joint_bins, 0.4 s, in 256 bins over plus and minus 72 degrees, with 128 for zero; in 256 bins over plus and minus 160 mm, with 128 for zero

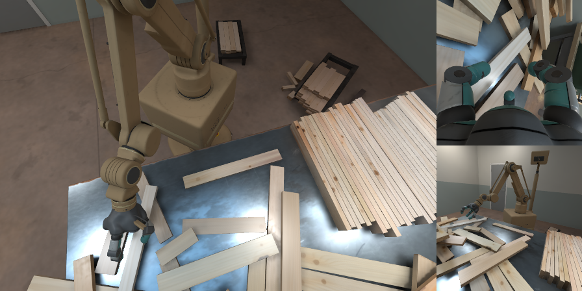R joints 79 35 149 11 44 45, 185 -624 106, 28 -68 -68, -68 -64 36, 67, tips 0 -44 120, 38 22 120, -38 22 119. Torso joints 49. Camera 407 -494 717, -20 39 -90, 89 46 1

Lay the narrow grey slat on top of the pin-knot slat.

127 141 136 127 129 129 129 128 128 128 128 128 128 128 128 128 128
